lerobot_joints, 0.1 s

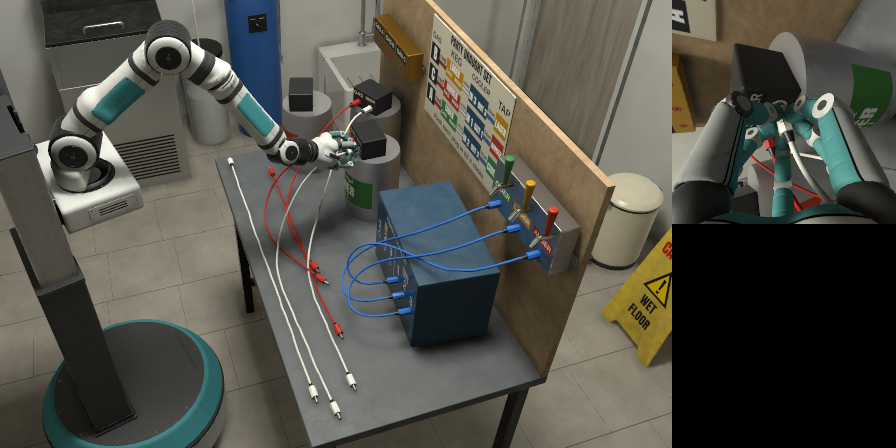R joints 23 42 106 139 40 61, 758 -186 252, 91 6 -40, -35 61 -71, 14, tips 0 -14 142, 13 -4 141, 10 11 143, -10 11 143, -13 -3 141. Torso joints 753. Base. Camera -142 -1522 1452, 39 62 -68, 85 -53 0
{"j1.pos": 23.3, "j2.pos": 41.8, "j3.pos": 106.5, "j4.pos": 139.2, "j5.pos": 39.5, "j6.pos": 61.4, "grip.pos": 9, "thumb_x.pos": 0.0, "thumb_y.pos": -14.4, "thumb_z.pos": 142.4, "index_x.pos": 12.7, "index_y.pos": -4.0, "index_z.pos": 140.9, "middle_x.pos": 10.3, "middle_y.pos": 11.4, "middle_z.pos": 142.6, "ring_x.pos": -10.1, "ring_y.pos": 11.2, "ring_z.pos": 142.7, "little_x.pos": -12.7, "little_y.pos": -3.4, "little_z.pos": 141.3, "t1.pos": 752.9, "forward.pos": 0.0, "left.pos": 0.0, "turn_left.pos": 0.0}

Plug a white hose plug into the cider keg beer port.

{"j1.pos": 22.9, "j2.pos": 43.3, "j3.pos": 103.5, "j4.pos": 138.7, "j5.pos": 38.3, "j6.pos": 62.5, "grip.pos": 8, "thumb_x.pos": 0.0, "thumb_y.pos": 5.5, "thumb_z.pos": 127.8, "index_x.pos": -15.7, "index_y.pos": 4.1, "index_z.pos": 116.7, "middle_x.pos": -16.7, "middle_y.pos": -9.9, "middle_z.pos": 115.5, "ring_x.pos": 15.8, "ring_y.pos": -10.2, "ring_z.pos": 117.6, "little_x.pos": 17.4, "little_y.pos": 4.3, "little_z.pos": 115.5, "t1.pos": 752.8, "forward.pos": -0.1, "left.pos": 0.0, "turn_left.pos": 0.0}
